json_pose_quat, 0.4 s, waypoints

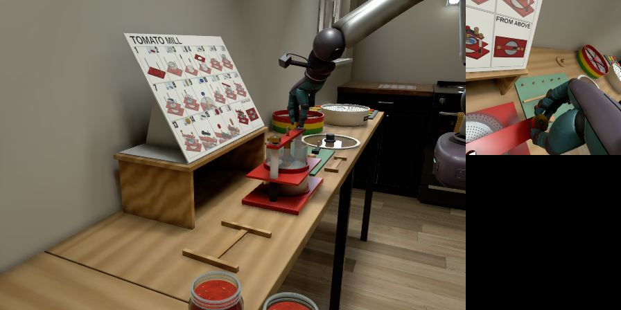R 509 96 185, 0 1 -100, 68 -74 0, 19, tips 15 28 124, 24 61 125, 6 62 125, -10 43 56, -22 42 51. Base. Camera 195 1102 395, 44 -85 -29, -89 -46 0
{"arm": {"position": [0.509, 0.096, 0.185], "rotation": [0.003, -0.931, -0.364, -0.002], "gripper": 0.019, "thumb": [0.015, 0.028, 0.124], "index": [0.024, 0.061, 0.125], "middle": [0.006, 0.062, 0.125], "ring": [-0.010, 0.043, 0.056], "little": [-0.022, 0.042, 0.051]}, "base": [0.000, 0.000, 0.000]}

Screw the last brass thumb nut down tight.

{"arm": {"rotation": [0.000, -0.992, 0.129, 0.000], "gripper": 0.004, "thumb": [0.016, 0.043, 0.120], "index": [0.023, 0.053, 0.123], "middle": [0.006, 0.054, 0.122], "little": [-0.021, 0.042, 0.051]}}
